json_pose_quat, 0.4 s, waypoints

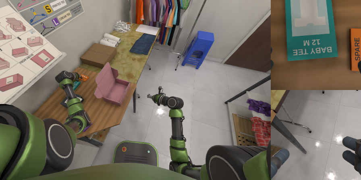R 523 -116 842, 67 6 -74, 8 -100 -1, 80, tips 0 -49 145, 12 47 147, -12 48 147. L 613 604 800, 17 41 -90, 91 -41 -2, 126, tips 0 73 146, 12 -72 147, -12 -72 146. Base. Camera 103 8 1542, 54 5 -84, 9 -100 0
{"right": {"position": [0.523, -0.116, 0.842], "rotation": [0.018, -0.933, -0.039, -0.358], "gripper": 0.080, "thumb": [0.000, -0.049, 0.145], "index": [0.012, 0.047, 0.147], "middle": [-0.012, 0.048, 0.147]}, "left": {"position": [0.613, 0.604, 0.800], "rotation": [0.132, -0.820, -0.525, -0.185], "gripper": 0.126, "thumb": [0.000, 0.073, 0.146], "index": [0.012, -0.072, 0.147], "middle": [-0.012, -0.072, 0.146]}, "base": [0.000, 0.000, 0.000]}

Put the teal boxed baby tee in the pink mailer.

{"right": {"rotation": [0.018, -0.933, -0.038, -0.358], "thumb": [0.000, -0.050, 0.145], "index": [0.012, 0.048, 0.147], "middle": [-0.012, 0.048, 0.146]}, "left": {"position": [0.615, 0.646, 0.777], "rotation": [0.147, -0.777, -0.594, -0.149], "middle": [-0.012, -0.071, 0.147]}}
